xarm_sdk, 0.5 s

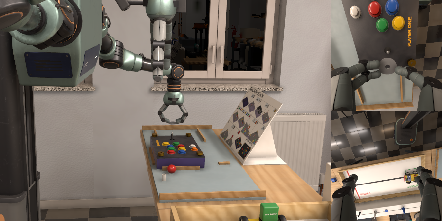R 330 -399 534, 0 0 -100, 0 100 0, 126, tips 0 -75 146, 12 74 147, -12 74 147. L 359 693 132, 0 0 -100, -100 2 0, 27, tips 0 25 130, 12 -21 130, -12 -18 130. Base. Camera 358 -1232 649, -2 97 -23, 100 2 2
right.set_servo_cartesian([329.9, -398.5, 533.9, -180.0, -0.1, -180.0])
right.set_gripper_position(850)
right.move_thumb(0.0, -74.9, 145.6)
right.move_index(11.5, 73.7, 146.7)
right.move_middle(-11.5, 73.7, 146.7)
left.set_servo_cartesian([359.2, 693.2, 131.7, -179.8, 0.0, -91.1])
left.set_gripper_position(183)
left.move_thumb(0.0, 24.8, 130.2)
left.move_index(11.5, -20.6, 130.5)
left.move_middle(-11.5, -18.4, 130.5)
base.move(0.0, 0.0, 0.0)

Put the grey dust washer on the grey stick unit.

right.set_servo_cartesian([329.5, -398.2, 534.6, -180.0, -0.2, -180.0])
left.set_servo_cartesian([360.4, 696.7, 109.0, -180.0, 0.0, -90.6])
left.set_gripper_position(82)
left.move_thumb(0.0, 20.5, 127.7)
left.move_index(11.5, -15.7, 128.2)
left.move_middle(-11.5, -16.7, 129.4)
base.move(0.6, -0.1, 0.0)
